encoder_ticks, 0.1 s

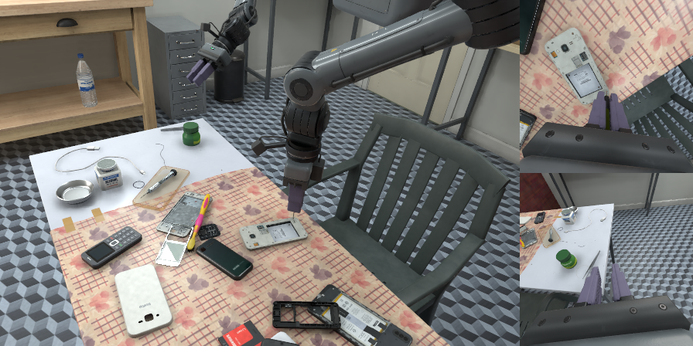R joints 56 77 -106 126 16 -31 -111, 455 -265 121, 77 28 -57, 35 -94 0, 22. L joints 91 54 -123 108 -58 -9 -80, 409 316 50, 0 0 -100, -66 -75 0, 10. Torso joints 409. Base. Camera 782 882 579, -37 -74 -56, -91 41 5
2682,2930,843,3482,2226,1696,787,22,3079,2664,645,3274,1386,1942,1135,10,409,0,0,2048

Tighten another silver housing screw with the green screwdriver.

2682,2931,842,3483,2226,1696,787,22,3070,2668,651,3275,1386,1938,797,0,409,0,0,2048
